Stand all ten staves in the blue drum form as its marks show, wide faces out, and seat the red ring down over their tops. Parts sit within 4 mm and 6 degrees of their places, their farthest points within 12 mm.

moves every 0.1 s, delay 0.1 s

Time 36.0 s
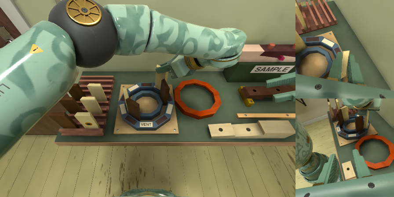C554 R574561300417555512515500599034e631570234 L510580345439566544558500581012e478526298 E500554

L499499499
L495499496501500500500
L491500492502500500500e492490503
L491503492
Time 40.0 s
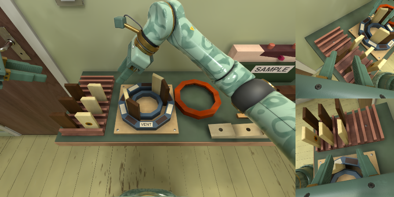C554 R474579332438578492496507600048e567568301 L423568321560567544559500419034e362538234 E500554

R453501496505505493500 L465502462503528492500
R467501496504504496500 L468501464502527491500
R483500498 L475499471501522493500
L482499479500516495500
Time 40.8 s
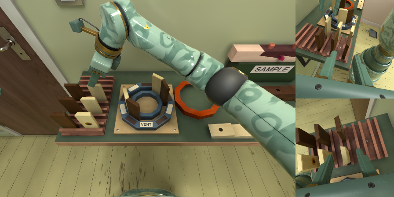C554 R456580330445584501503501600048e548561303 L405569302583554512513501401034e363542224 E500554

hold
hold
R499506499500500500486
R497512498e501503499
R496516498
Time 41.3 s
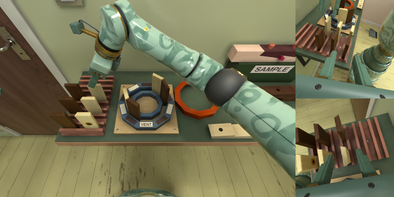C554 R455582330445584501503501600034e548561303 L405569302583554511513500401034e362542224 E500554

R496516498
R496516498
R497513498
R499507498
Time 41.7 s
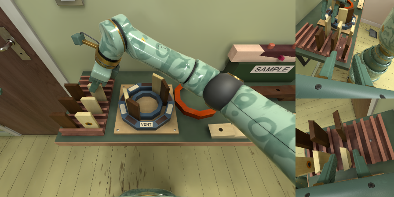C554 R453589330445584501503501600034e547564301 L405569302583554511513500401034e363542224 E500554

R500502499
hold
R500499500500500500466
hold
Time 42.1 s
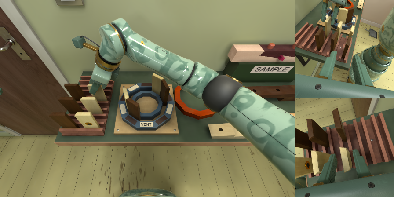C554 R453590329445584501503501600034e547565301 L405569302583554511513500401034e362542224 E500554

hold
hold
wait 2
R500487499
R502475500500501500500
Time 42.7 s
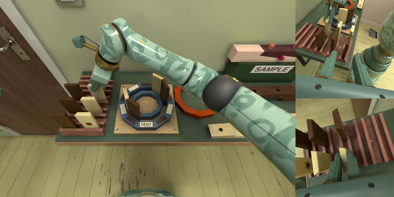C554 R453590329445584501503501600012e547565301 L405569302583554511513500401034e363542224 E500554

R511471504500510500500
R521474508500520500500
R526482510500526500500e526487508
R525491510500528500500e528480509
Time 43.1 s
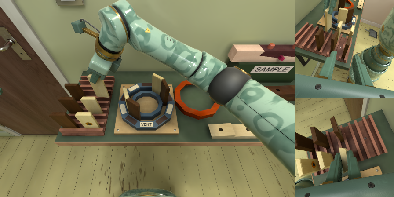C554 R458579331446584509518501598012e551560303 L405569302583554511513500401034e363542224 E500554

R522496509500529500500e523476508
R520497507500529500500e517473507
R518498506500529500500e511470506
R517499506500530500500e504467505
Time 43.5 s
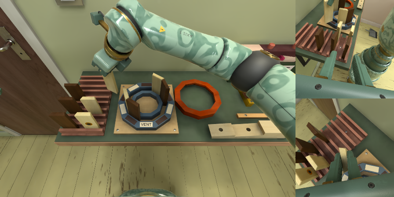C554 R467577335455584531557500582012e561551307 L405569302583554511513500401034e362542224 E500554

R515499506500530500500e498465503
R514500505500530499500e493463501
R513501504500529499500e487464500
R514501503500529500500e485467498
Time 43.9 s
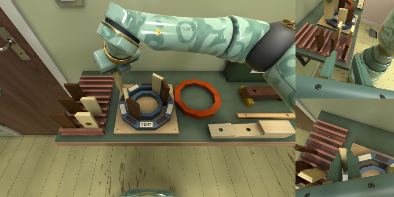C554 R474577337473584548587500550012e561536308 L405569302583554511513500401034e362542224 E500554

R514501503500529500500e483473497
R513500502500529500500e480478496
R512501502500530500500e479481495
R512501502500530500500e478484494
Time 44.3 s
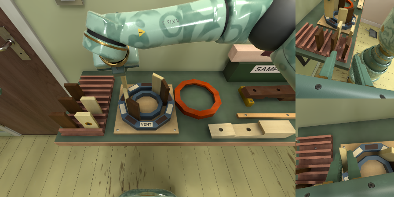C554 R480577339495584555600500508012e554524307 L405568302583554511513500401034e362542224 E500554

R512501501500529500500
R512501500500529500500
R512502500500529500500
R511502500500529500500
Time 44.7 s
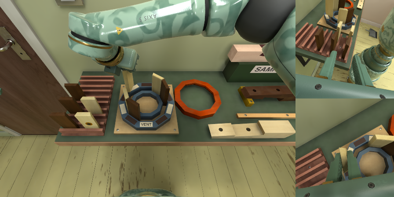C554 R485579340519584551593500464012e545520305 L405569302583554511513500401034e362542224 E500554

R510502499500528500500
R509502498500526499500
R508501498500521499500
R506501498500516500500
